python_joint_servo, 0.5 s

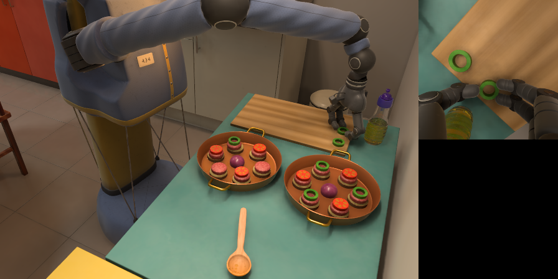R joints 115 -6 -120 70 -67 35 21, 851 193 14, 0 0 -100, -82 57 0, 29, tips 0 -28 158, 15 24 159, -15 24 159. Torso joints 448. Base. Camera 1136 -894 729, -51 63 -59, 78 62 0
arm.servo_j([2.014, -0.101, -2.100, 1.226, -1.168, 0.604, 0.371])
arm.gripper.move(0.029)
arm.move_thumb(0.000, -0.028, 0.158)
arm.move_index(0.015, 0.024, 0.159)
arm.move_middle(-0.015, 0.024, 0.159)
torso.move(0.448)
base.move(0.000, 0.000, 0.000)

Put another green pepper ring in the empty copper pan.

arm.servo_j([2.054, -0.098, -2.090, 1.220, -1.196, 0.643, 0.370])
arm.gripper.move(0.025)
arm.move_thumb(0.000, -0.026, 0.157)
arm.move_index(0.015, 0.022, 0.159)
arm.move_middle(-0.015, 0.023, 0.160)
